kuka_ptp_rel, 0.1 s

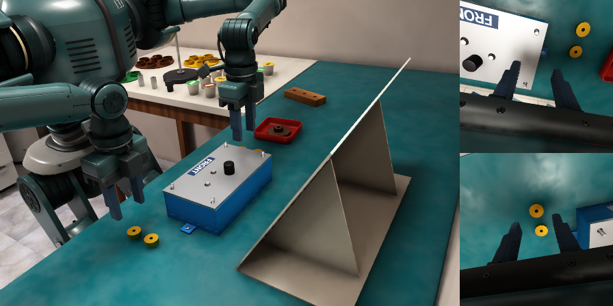R joints 96 54 -108 133 -96 78 -101, 318 -186 76, -2 0 -100, 0 100 0, 46. L joints 95 36 -99 114 -88 83 -102, 395 105 114, 0 0 -100, 1 100 0, 46. Torso joints 410. Base. Camera 806 -548 487, -50 72 -49, 84 54 -7

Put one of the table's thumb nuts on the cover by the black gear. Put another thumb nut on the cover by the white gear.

L: PTP_REL {A1 -0.04, A2 4.18, A3 -0.21, A4 2.24, A5 -0.50, A6 0.15, A7 -1.89}
